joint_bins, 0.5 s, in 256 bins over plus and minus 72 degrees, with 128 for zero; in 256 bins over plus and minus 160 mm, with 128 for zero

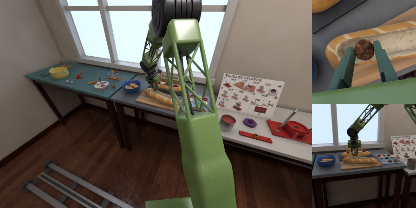R joints -13 35 98 -27 38 73, 902 127 95, 26 -22 -94, -64 -77 1, 37. Torso joints 546. Base. Camera 26 189 620, 78 -6 -62, -7 -100 0

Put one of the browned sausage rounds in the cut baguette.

126 131 124 128 131 134 85 128 128 128 128
